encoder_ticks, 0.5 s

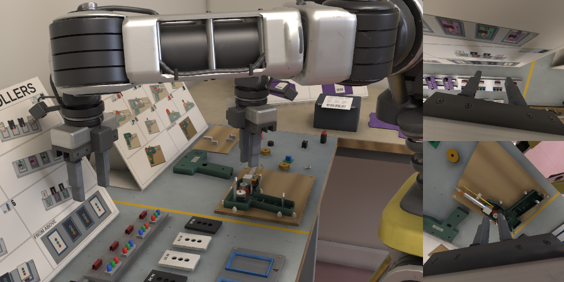R joints 84 20 -104 112 -102 77 27, 337 -25 80, 0 1 -100, -92 40 0, 19. L joints 91 51 -106 92 90 -74 46, 475 278 100, 0 0 -100, 11 -99 0, 52. Torso joints 414. Base. Camera -163 810 495, 54 -76 -36, -82 -58 -1
3004,2280,870,3323,892,2927,2355,19,3084,2632,837,3093,3076,1201,2577,52,414,0,0,2048

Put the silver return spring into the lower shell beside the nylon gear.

3035,2419,816,3442,870,2895,2089,30,3083,2632,836,3092,3075,1202,2577,52,415,0,0,2048
